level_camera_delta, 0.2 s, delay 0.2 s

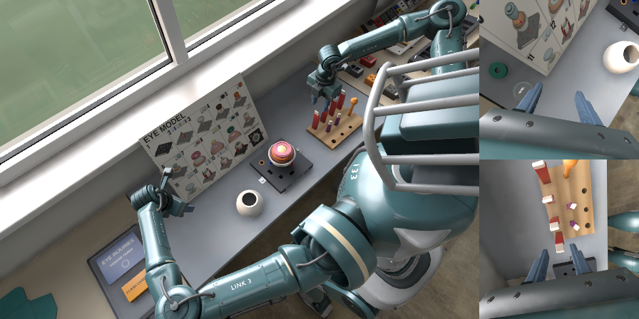R 222 819 717, 0 100 -1, 65 -1 -76, 41. L -266 862 364, 17 93 31, 88 0 -48, 62. Base. Camera 970, -8 85 52, 100 9 0

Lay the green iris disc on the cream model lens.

R500500500 L391524533511444497500 B500500500
